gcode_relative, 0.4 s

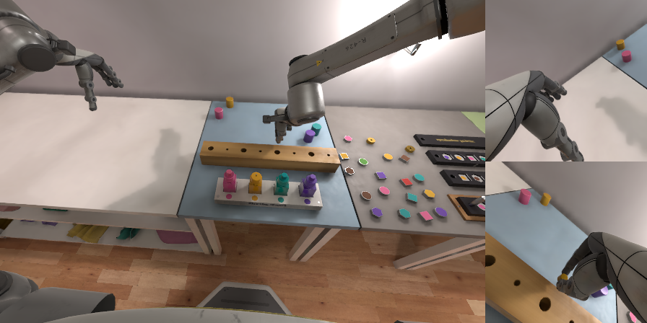R 627 -80 82, 1 0 -100, 99 10 1, 1, tips 17 39 134, 17 66 135, 7 47 72, -11 44 64. L 608 441 235, 0 0 -100, -100 0 0, 104, tips 9 10 133, 25 -112 135, 6 -113 135, -11 -113 131. Base. Camera 132 8 538, 64 5 -77, 7 -100 0

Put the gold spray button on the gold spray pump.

T1 G91 G1 X-78.1 Y31.5 Z31.4 A0.0 B0.0 C0.0 S0.0
T1 M100 (middle) 0.1 1.1 -2.7
T1 M100 (ring) 0.0 1.1 -2.8
